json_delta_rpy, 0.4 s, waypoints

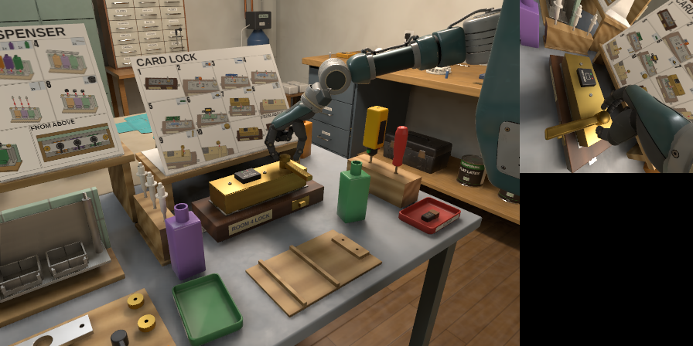R 612 1 932, -1 0 -100, 65 76 0, 33, tips 15 22 124, 24 71 125, 7 71 125, -10 40 66, -21 39 59. Camera -84 472 1288, 78 -44 -44, -50 -87 -1

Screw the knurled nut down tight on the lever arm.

{"arm": {"position": {"x": 2.5, "y": -0.8, "z": 0.8}, "rotation": {"roll": -0.3, "pitch": -0.3, "yaw": 33.8}, "thumb": {"thumb_x": 0.1, "thumb_y": -0.4, "thumb_z": 0.0}, "index": {"index_x": 0.0, "index_y": -0.1, "index_z": 0.0}, "middle": {"middle_x": 0.0, "middle_y": -0.2, "middle_z": 0.0}, "ring": {"ring_x": 0.0, "ring_y": 0.1, "ring_z": -0.4}, "little": {"little_x": 0.2, "little_y": 0.0, "little_z": -0.5}}}
